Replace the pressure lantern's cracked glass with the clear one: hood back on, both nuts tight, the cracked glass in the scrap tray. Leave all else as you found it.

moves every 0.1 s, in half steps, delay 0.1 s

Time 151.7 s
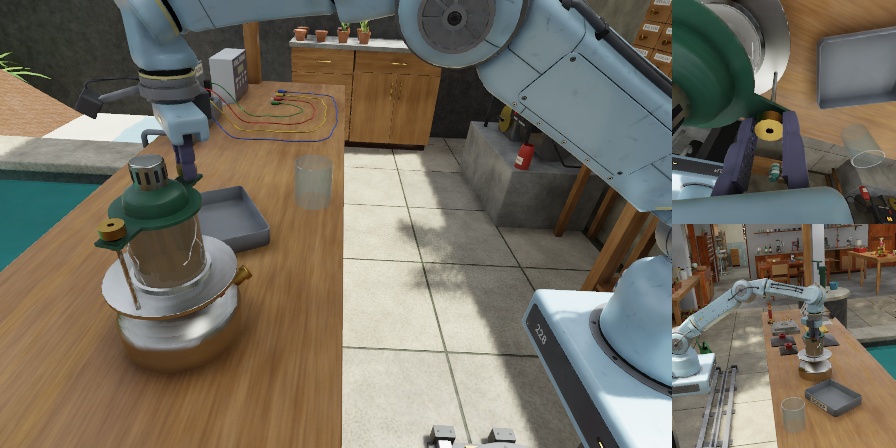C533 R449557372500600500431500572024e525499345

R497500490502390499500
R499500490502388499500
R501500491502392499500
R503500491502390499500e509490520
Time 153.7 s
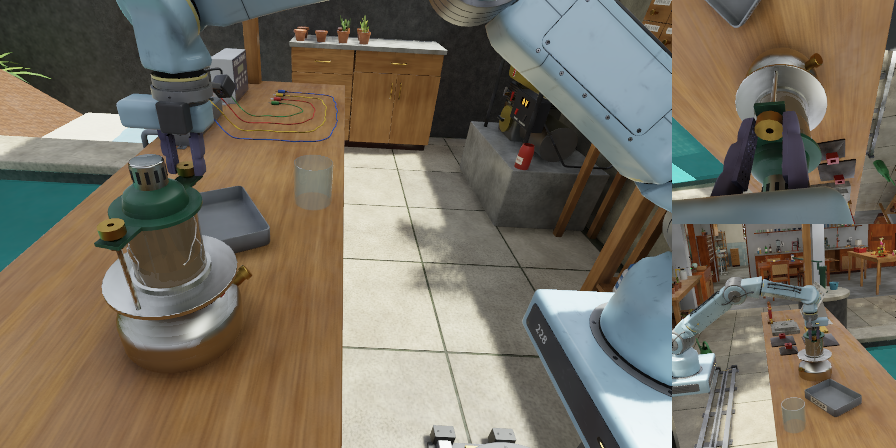C533 R454557370500600500600500505024e534494364

hold
hold
R500500500500502500510
R500500500500500500508
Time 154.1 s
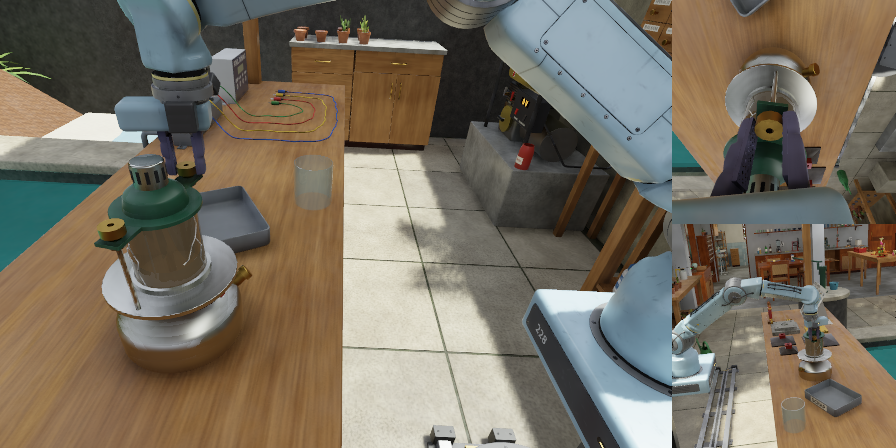C533 R454557370500600500599500517024e534494364

hold
hold
R499500498500504500500
R503500497501524502500
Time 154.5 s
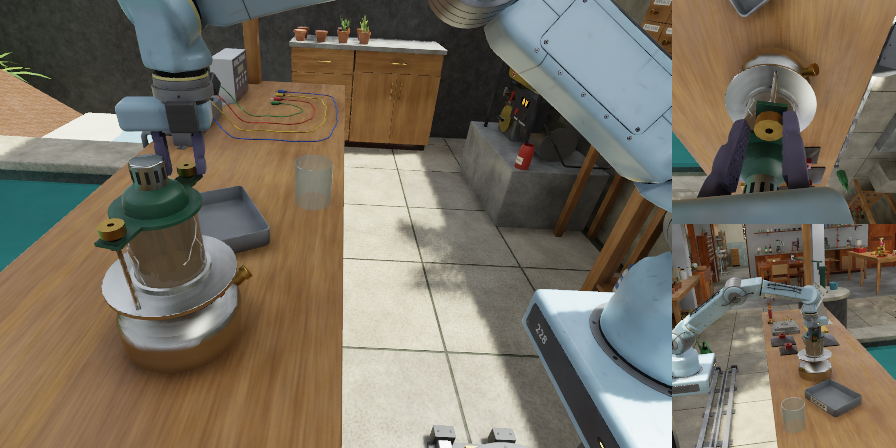C533 R454557370500600500599500517033e534494364

R506500494501548502500
R505500490500572500500
R498500488500590500500e498496486
R494500487500600500500
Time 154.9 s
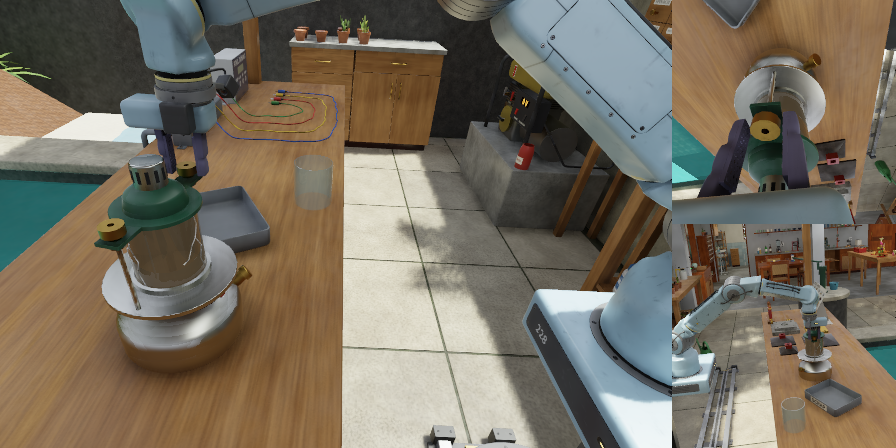C533 R455557369500600500599500484033e535492362

R493500490500604500500
R490500488500604500500
R487500492500606500500
R486500494498610501500
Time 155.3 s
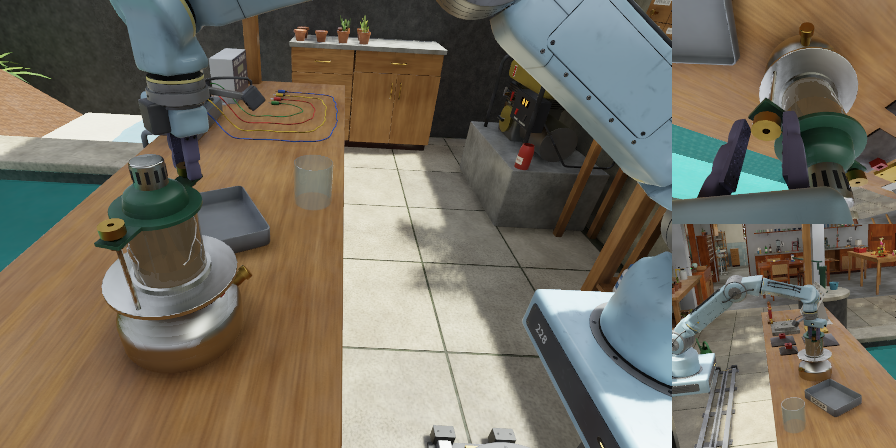C533 R453557366500600500551500414033e532493356

R484500497500610500500
R485500500500610500500
R486502502500610500500
R487500506500608500500
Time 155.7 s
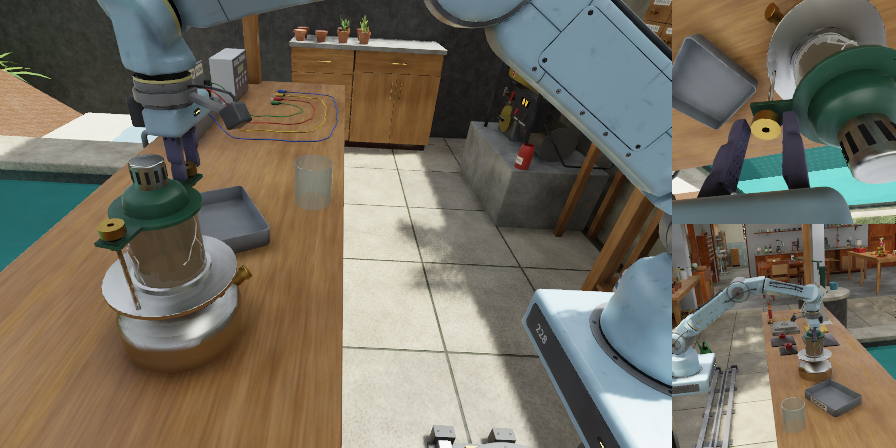C533 R450557366500600500471500404033e529496352

R487500511500612500500
R489502512500614500500
R494502513500610500500
R496498514499610503500
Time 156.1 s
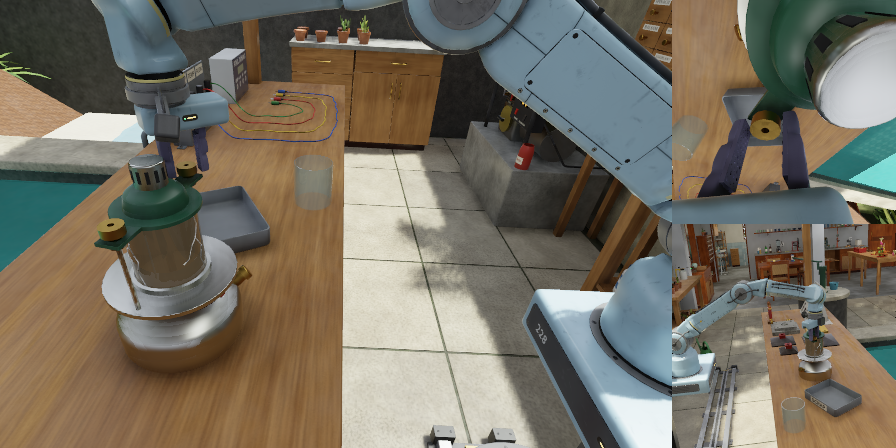C533 R447557368500600500409500458033e526500348

R499500515499610503500
R501500516500610500500
R505500515500610500500
R506500513498610501500
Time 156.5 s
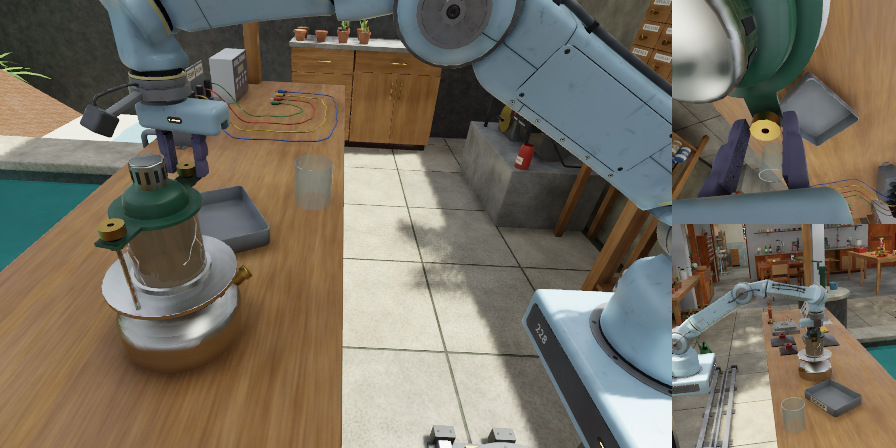C533 R447557372500600500408500538033e524501346

R512500511498610501500
R514500510500608500500
R514500506500610500500
R513500502501608502500
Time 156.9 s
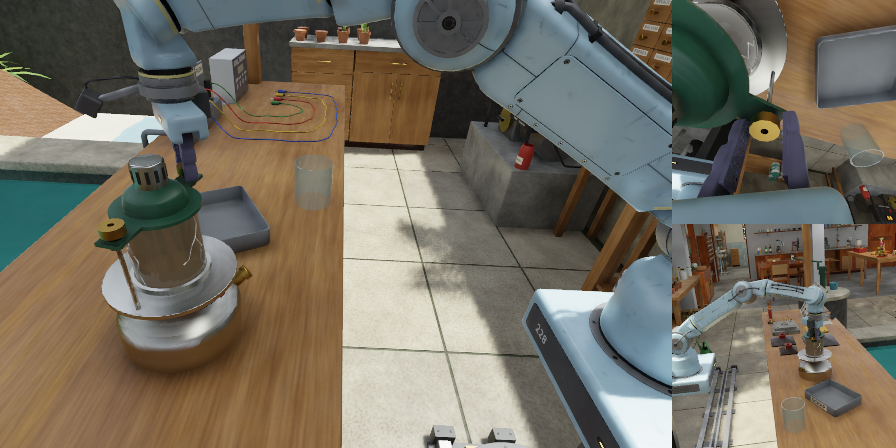C533 R450557374500600500466500594033e525500342

R512500498501596502500
R509498495500578500500e503494484
R505500496500550500500
hold
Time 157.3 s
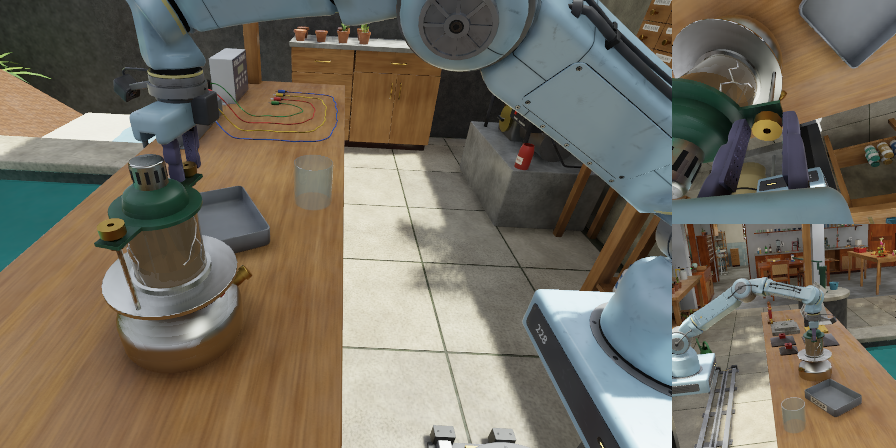C533 R452557373500600500530500595033e525498338

hold
hold
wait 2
R500500500500500500484
hold
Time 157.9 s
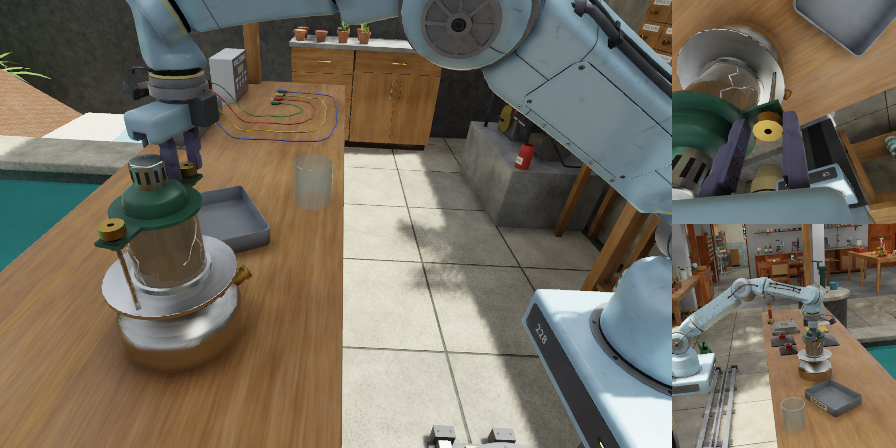C533 R452557373500600500534500594033e525498338

hold
hold
hold
hold
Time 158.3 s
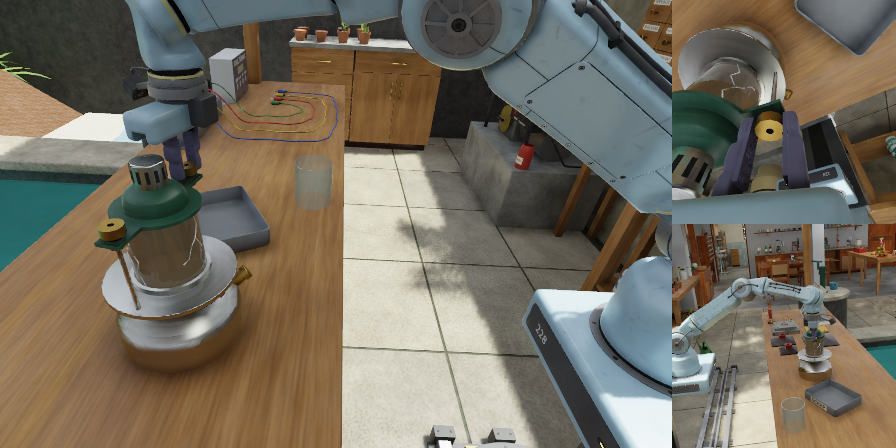C533 R452557373500600500534500594024e525498338

R501500502500496500500
R499500503500474500490
R494500502500446500500
R492500501500418500500
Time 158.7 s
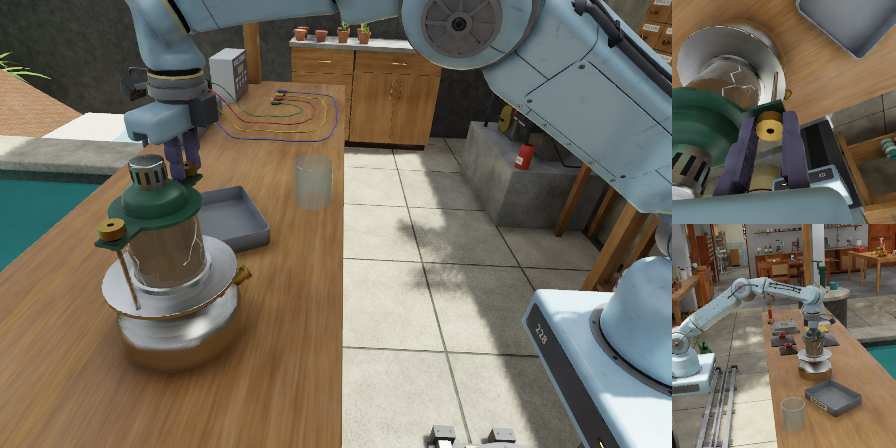C533 R451557373500600500521500598023e525498339

R491500499500398500500
R491500499502392499500
R491500497502390499500
R492500494502390499500
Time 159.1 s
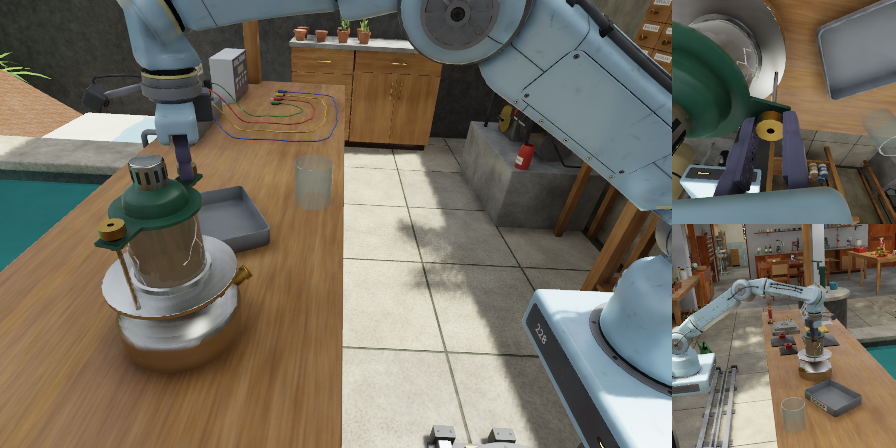C533 R449557372500600500449500586023e525499344

R494500494502390499500
R496500493502392499500
R498500492502388499500
R499500492502388499500
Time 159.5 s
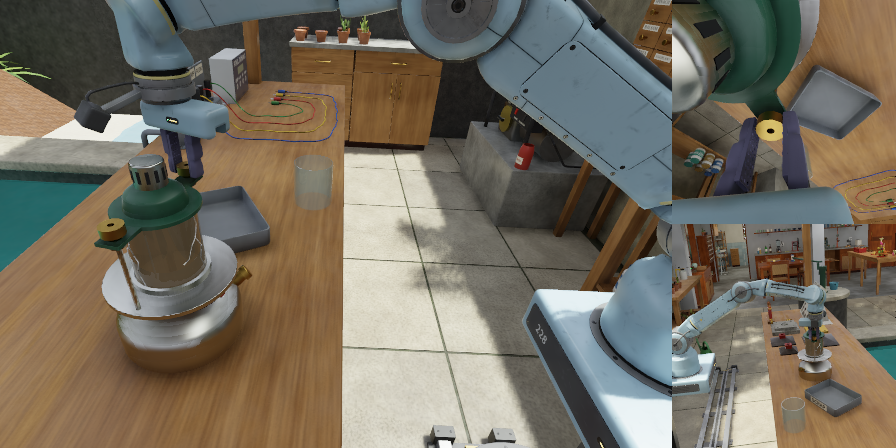C533 R448557370500600499402500521023e526499348

R501500491502390499500
R504500492502390499500
R506500494502390499500
R507500496502388499500
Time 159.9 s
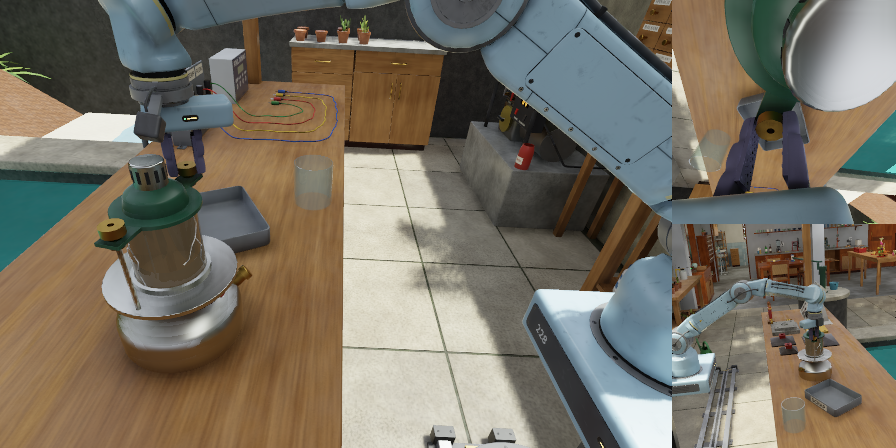C533 R449557368500600499418500442023e528497351

R509500495503388501500
R510500497503392501500
R511500501502392499500
R509500503502390499500
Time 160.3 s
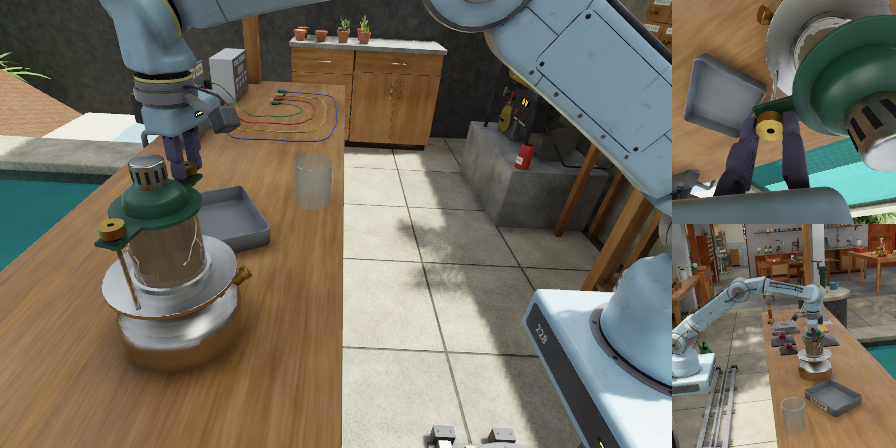C533 R451557367500600500488500401023e530494354

R509500503502390499500
R508500506502394499500
R507500508500394500500
R507500508500396500500e511500528
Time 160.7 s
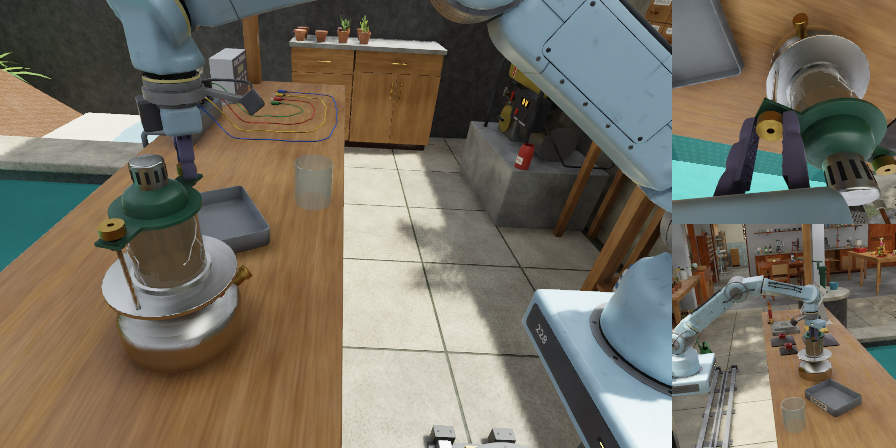C533 R453557367500600500563500423023e533493359

R505500509503394501500e509500529
R503500510500396500500
R501500510500408500500
R501500508500428500500
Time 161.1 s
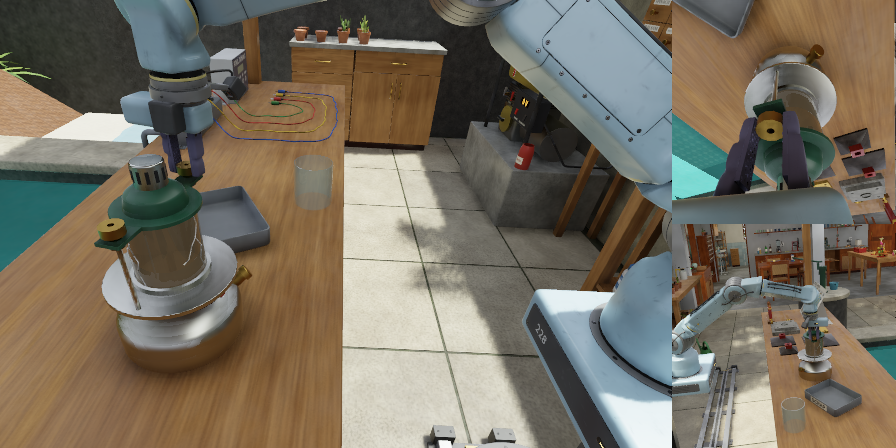C533 R454557369500600500599500489023e534494364

R499500504500454500500
R501500502500482500500
hold
hold
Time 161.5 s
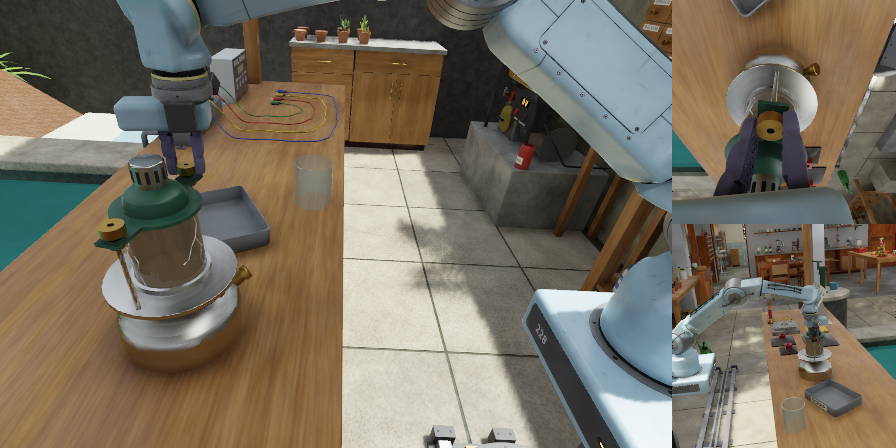C533 R454557370500600500599500517023e534494365

R500500500500500500510
hold
hold
hold
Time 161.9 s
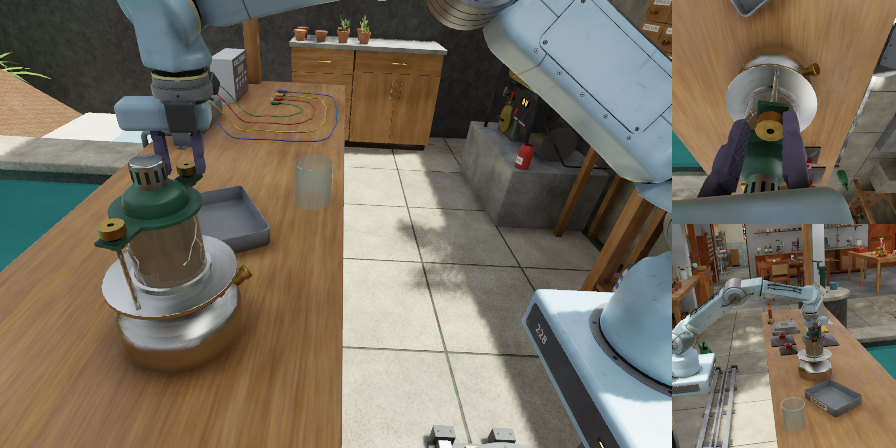C533 R454557370500600500599500517033e534494365

R501500497500508500500
R505500496500530500500
R508500493500556500500
R505500490500582500500
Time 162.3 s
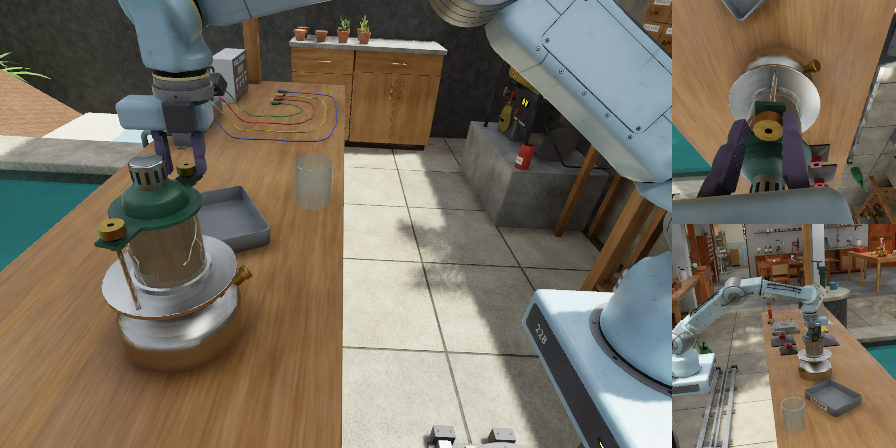C533 R455557369500600500600500495033e535493364

R498500486500596500500
R494500487500602500500
R490500488500604500500
R489500491500606500500
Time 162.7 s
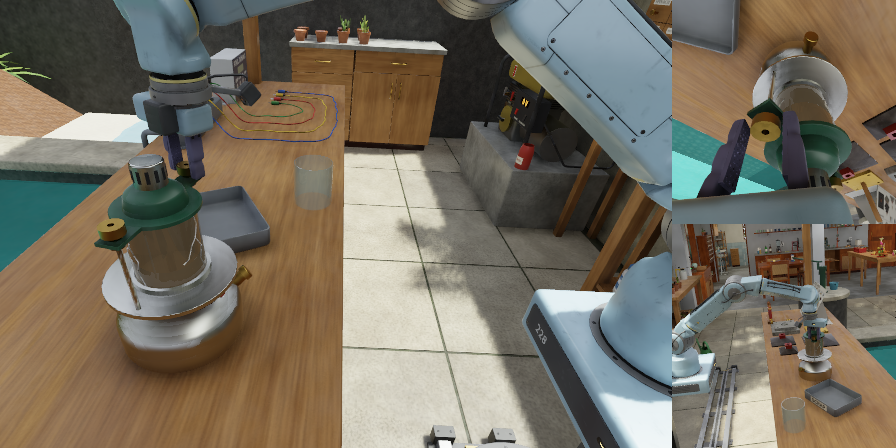C533 R454557367500600500569500428033e533492358

R487500492500606500500
R486500494500608500500
R485500499500608500500
R484500501500608500500
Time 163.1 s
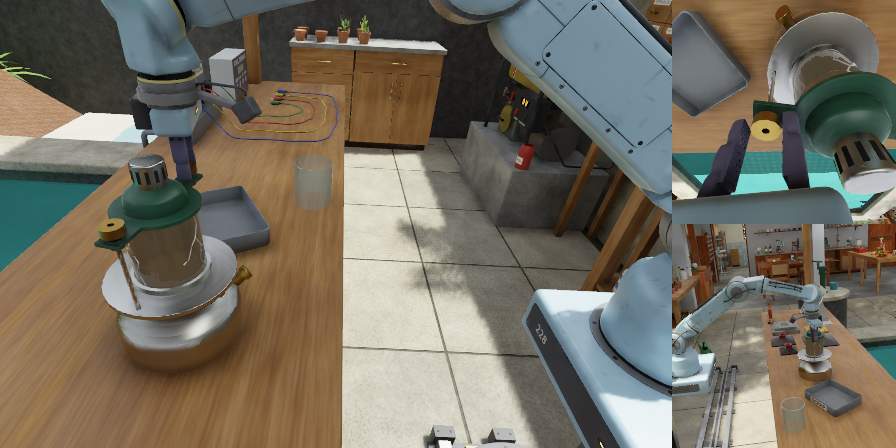C533 R451557366500600500496500400033e530494353

R487500504500608500500
R487500506500608500500
R488500510500610500500
R491502511500608500500e489516497
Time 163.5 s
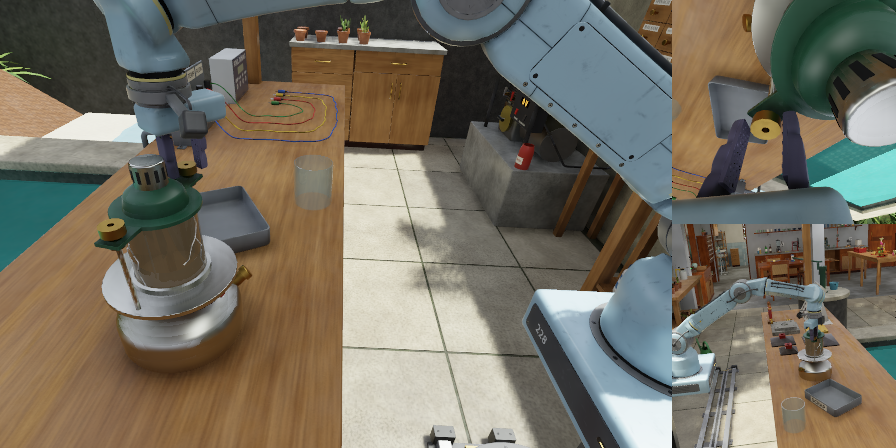C533 R448557367500600500424500436033e527498349

R494502513498608501500
R497500516499608503500
R499500515500608500500
R502500514500608500500
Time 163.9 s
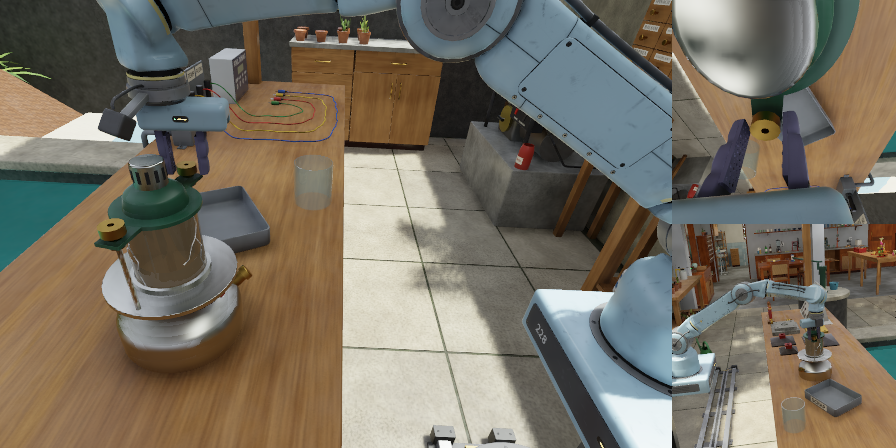C533 R447557370500600500401500511033e525500348

R505500515500610500500
R509500514500608500500
R510500512498608501500
R511500509499608503500
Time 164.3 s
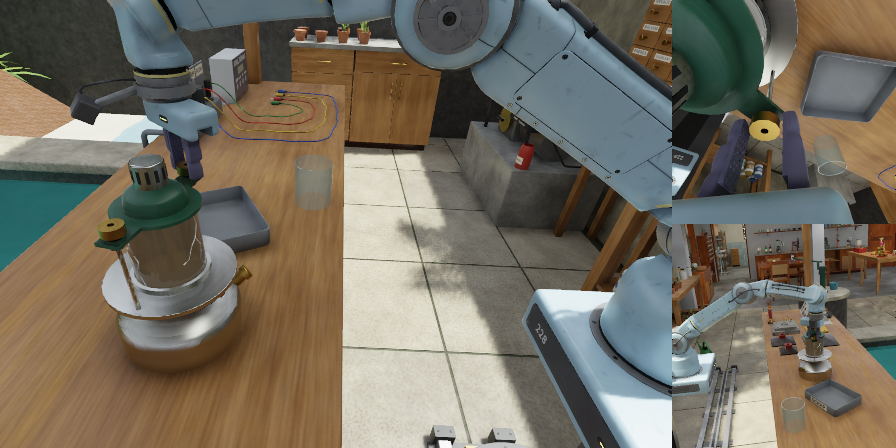C533 R448557373501600500433500574033e525501346

R514498506501608502500
R515500501500610500500
R514500498500606500500
R511500496500588500500
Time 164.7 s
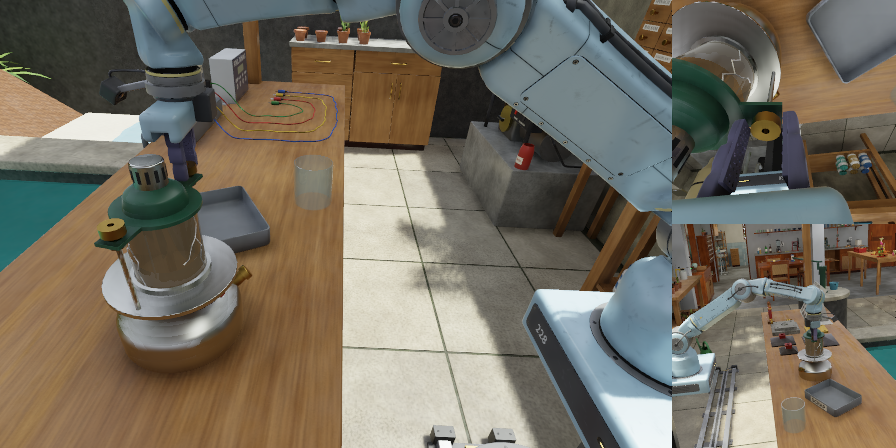C533 R452557374500600500518500598033e525499340

R506500494501566502500
R503502497500536500500
hold
R500500500
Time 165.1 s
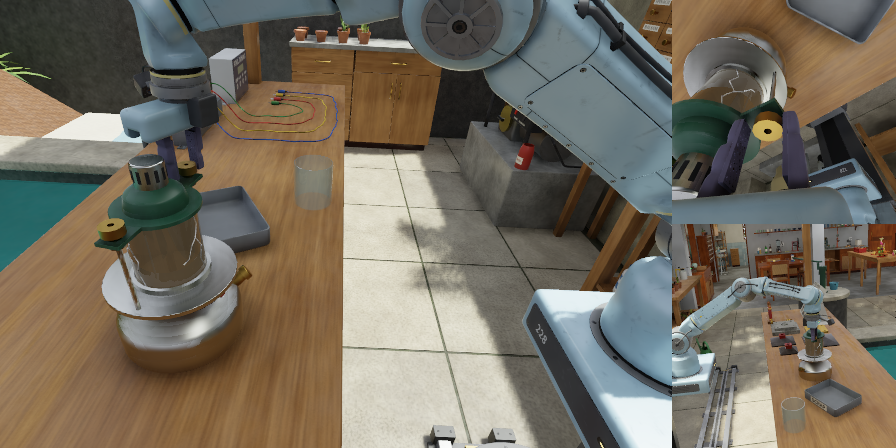C533 R453557373500600500547500588033e525498337

hold
R499500498501500502484
hold
hold
hold
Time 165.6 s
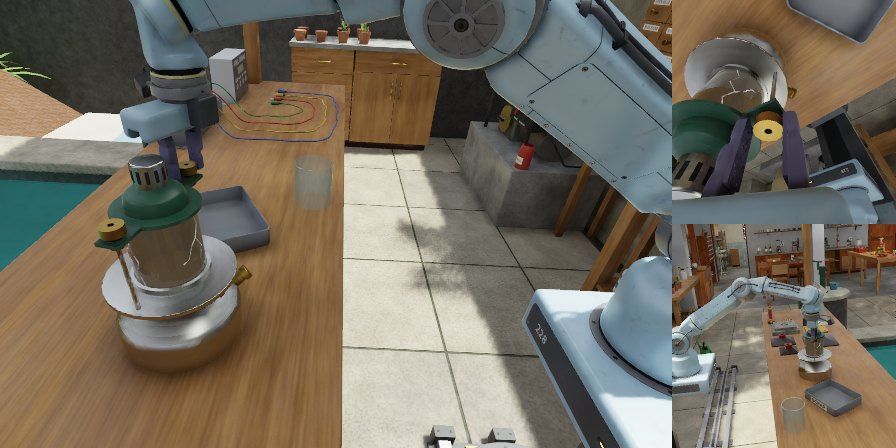C533 R453557373500600500547500588026e525498337

hold
hold
R499500504499496498500
R497500503499474498490
